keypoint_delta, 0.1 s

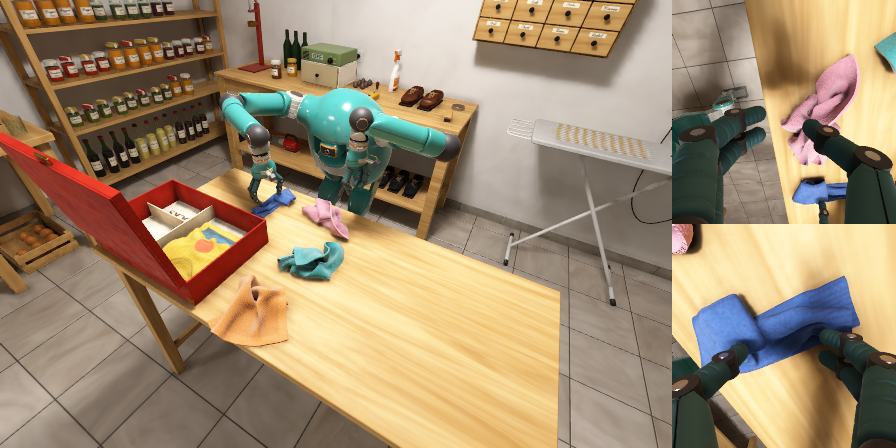R -218 668 975, 5 100 3, -79 6 -61, 69, tips 0 -44 146, 12 42 147, -12 42 147. L 90 575 909, 0 100 1, -65 1 -76, 35, tips 0 27 145, 12 -25 147, -12 -26 147. Base. Camera 714, 3 63 78, 100 -5 0

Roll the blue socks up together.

R504487498523498523477502479t500484500i500516500m500516500 L500500500503500503497500496t500500500i500500500m500500500 B500500500
